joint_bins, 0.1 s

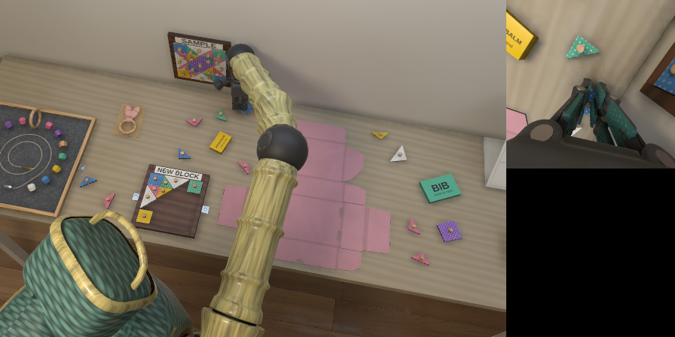R joints 105 -11 42 55 -44 -63 -72, 885 202 833, 0 0 -100, 88 48 0, 10. Torso joints 606. Base. Camera 22 -312 2251, 42 22 -88, 51 -86 3

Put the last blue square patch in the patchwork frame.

137 133 132 143 125 130 133 15 127 128 128 128
